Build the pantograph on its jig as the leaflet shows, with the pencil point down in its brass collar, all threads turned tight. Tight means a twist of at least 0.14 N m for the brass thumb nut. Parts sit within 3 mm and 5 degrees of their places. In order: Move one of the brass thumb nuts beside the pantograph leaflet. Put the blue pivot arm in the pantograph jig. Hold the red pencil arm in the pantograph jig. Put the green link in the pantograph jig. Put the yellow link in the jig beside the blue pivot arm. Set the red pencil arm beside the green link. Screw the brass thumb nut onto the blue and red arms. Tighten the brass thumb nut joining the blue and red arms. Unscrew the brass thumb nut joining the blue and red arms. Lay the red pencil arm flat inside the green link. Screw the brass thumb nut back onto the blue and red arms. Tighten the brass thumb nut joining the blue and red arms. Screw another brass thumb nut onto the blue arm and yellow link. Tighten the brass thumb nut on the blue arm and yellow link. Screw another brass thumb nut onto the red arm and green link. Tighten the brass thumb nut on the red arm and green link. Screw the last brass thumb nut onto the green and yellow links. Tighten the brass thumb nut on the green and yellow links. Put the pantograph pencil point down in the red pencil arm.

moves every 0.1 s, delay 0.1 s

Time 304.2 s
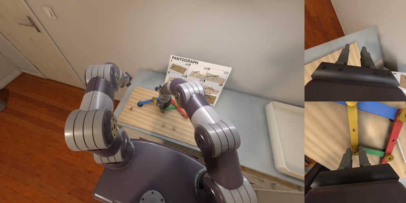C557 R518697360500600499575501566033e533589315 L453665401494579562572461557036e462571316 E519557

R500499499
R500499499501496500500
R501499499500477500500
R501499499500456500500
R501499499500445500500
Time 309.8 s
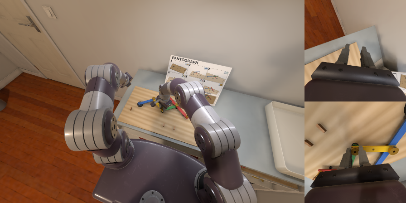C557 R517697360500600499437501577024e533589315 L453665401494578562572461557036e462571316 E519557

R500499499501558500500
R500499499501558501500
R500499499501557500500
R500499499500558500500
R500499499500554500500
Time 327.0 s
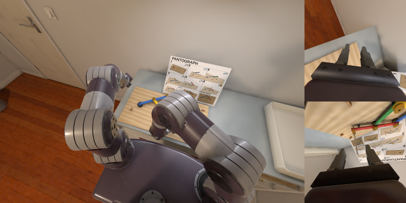C557 R542670329561558554433500574060e516569288 L453666401494579562572461557036e462572316 E519557

done
